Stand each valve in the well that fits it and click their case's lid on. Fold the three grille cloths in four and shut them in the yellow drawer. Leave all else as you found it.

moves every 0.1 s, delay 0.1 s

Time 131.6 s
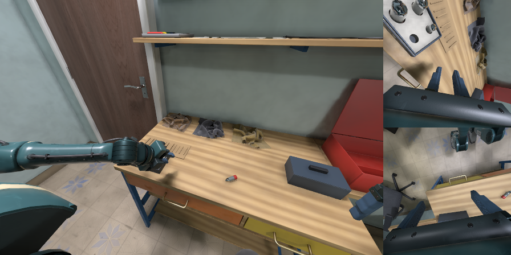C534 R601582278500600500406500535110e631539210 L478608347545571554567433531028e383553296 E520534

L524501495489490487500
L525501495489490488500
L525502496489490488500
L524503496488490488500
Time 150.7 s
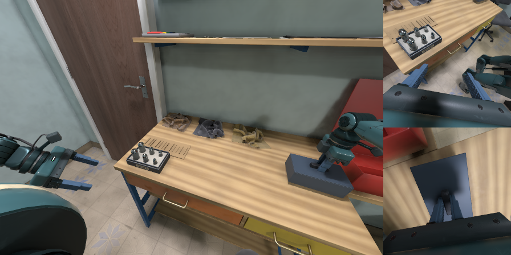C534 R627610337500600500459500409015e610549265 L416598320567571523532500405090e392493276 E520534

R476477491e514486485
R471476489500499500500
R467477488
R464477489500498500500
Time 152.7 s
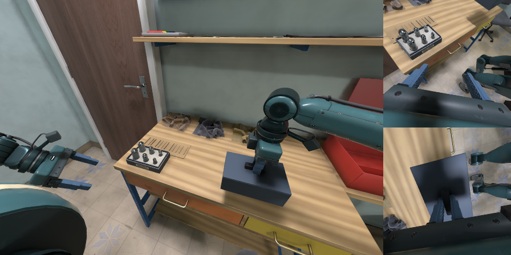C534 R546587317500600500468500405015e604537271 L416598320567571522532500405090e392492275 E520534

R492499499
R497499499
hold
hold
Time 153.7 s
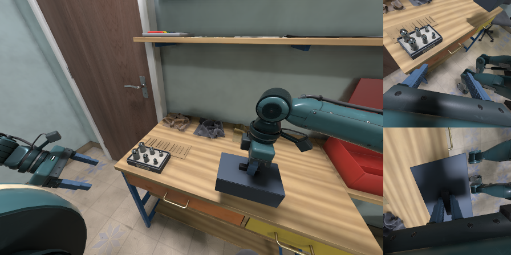C534 R542587318500600500469500405015e600537273 L414598321567571523532500405090e390492277 E520534

L500500500500501500500 B506523500
L500500500 B506527500
B507531500
B508533500
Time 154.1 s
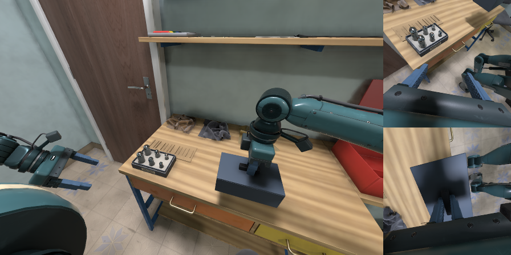C535 R543588318500600500468500405015e600539274 L415599323567571522531500405090e390494279 E520534

B509535500
B509536500
B509537500
B508537500
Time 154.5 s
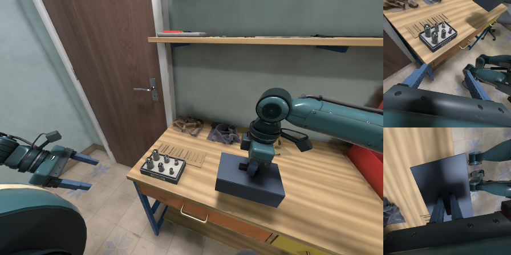C534 R542584315500600500468500405015e599535270 L414595319567571521530500405090e389490276 E520534

B508536500
B508534500
L500500500 B508532500
B507529500
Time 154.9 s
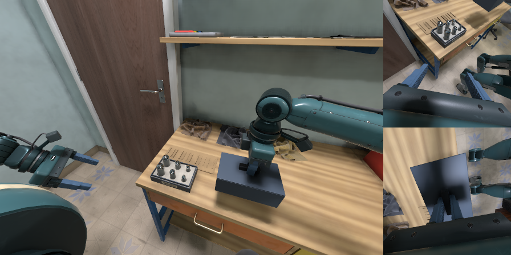C534 R546585317500600500469500405015e604536273 L418597320567571522531500405090e393491276 E520534

B506526500
B505522500
B504518500
B503513500
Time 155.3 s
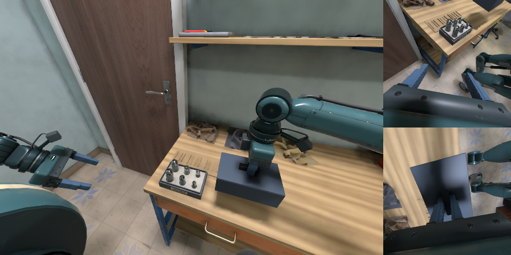C535 R544588320500600500468500405015e603538275 L417599324567571522531500405090e393494279 E520534

B502508500
hold
hold
hold
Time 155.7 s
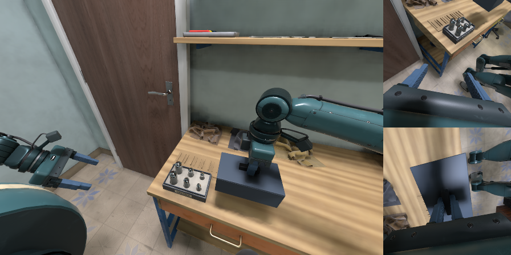C535 R545586317500600500468500405015e604537271 L417597321567571522531500405090e394492276 E520534

R498499501 L501500500
R496500502 L502501500e496502495
R491500503 L505501500e494503493
R485500505 L508501500500499499500e495503494
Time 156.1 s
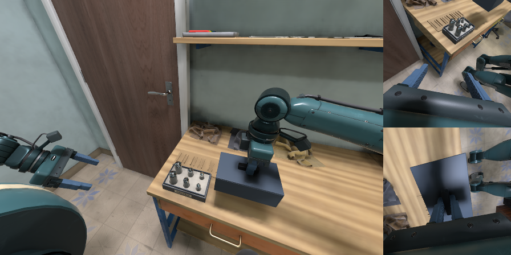C535 R543586317500600500468500405015e602537273 L418598321567571522531500405090e392493274 E520534

R478500508 L511501501
R474501511 L513502501501499499500
R471501512 L515502501501499499500
R470500512 L516502501501499498500
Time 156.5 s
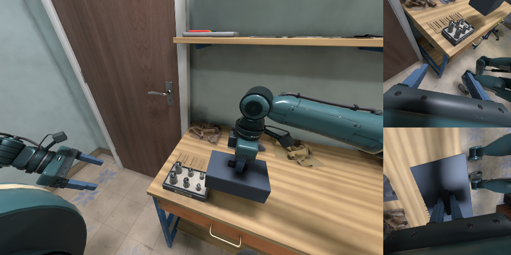C535 R533587321500600500468500405015e592537279 L423598321568570523532500405090e391493273 E520534

R469500512500501500500 L516502501
R469501511 L516503501500499499500
R470501511 L516503501500499498500
R470501512e471496509 L516502500
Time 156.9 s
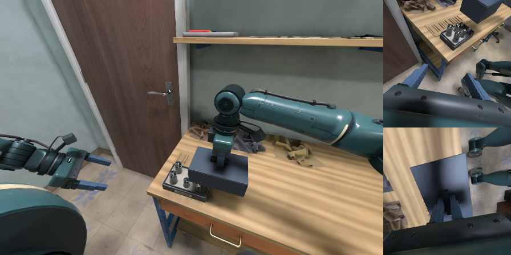C535 R520587326501600499467500406015e579537285 L430599322569568524533500406090e389496273 E520534

R470500512 L515502500501499499500
R470500512 L516502501501499499500
R471501511 L516502501501499498500
R472502511501501500500 L516502501
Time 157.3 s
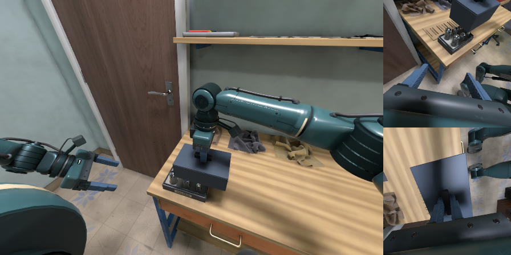C535 R507588332501600499467499406015e565537288 L437600322570566526534500406090e387498273 E520534

R477504509 L515502501500499499500e497506504
R483506506 L514502501500499499500e497506504
R490507504 L512502500e496507501
R495506502 L510501500501500499500e496506500
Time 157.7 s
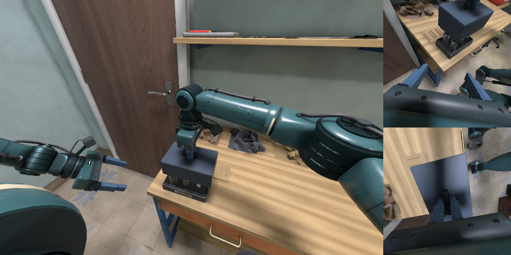C535 R498590335501600500466500406015e556538289 L443602322571565527536500407090e385501274 E520534

R498504501 L506501500
R499502501 L503501500
R500501500 L501500500
hold
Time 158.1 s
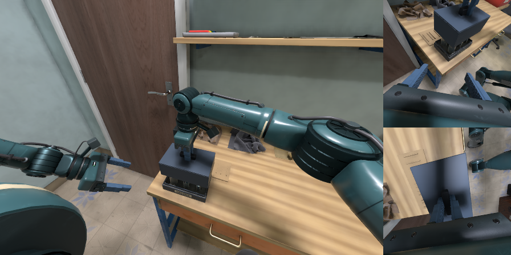C535 R497592336501600500466500406015e555539289 L445602322571565527536500407090e384502274 E520534

hold
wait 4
L499500500
hold
hold
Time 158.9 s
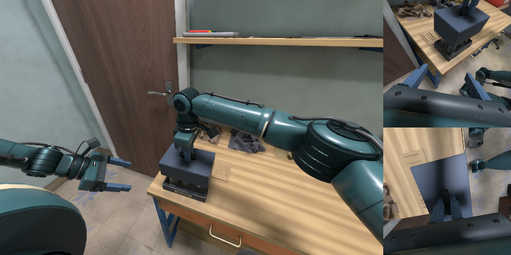C535 R497592336501600500466500406015e556539289 L445602322571564527536500407090e384502274 E520534

hold
R500500500
R499502500
R499505499500499500500
R499508499
R499511499
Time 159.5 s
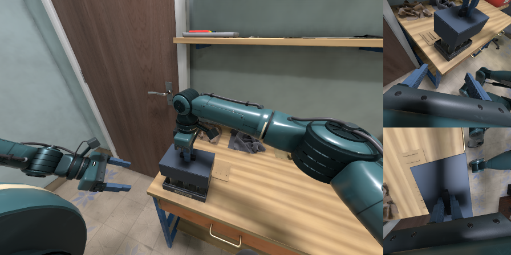C535 R497593336501600500467500406015e556540289 L445602322571564527536500407090e384502274 E520534

R499514499
R500515500
R500515500
R500514500
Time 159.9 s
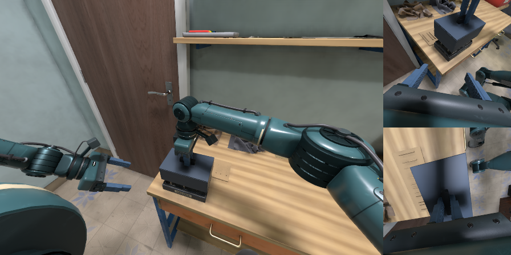C535 R497600335501600500467500406015e555544289 L445602322571564527536500407090e384502274 E520534

R500512500
R500508500
R500504500
R500501500
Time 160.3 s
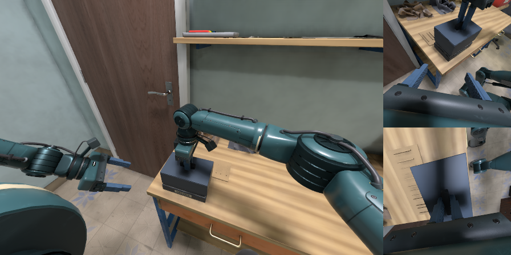C535 R497604335501600500467500406015e555546289 L445602322571564527536500407090e384502274 E520534

hold
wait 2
R499500500
R498501500500499501500
R498503500
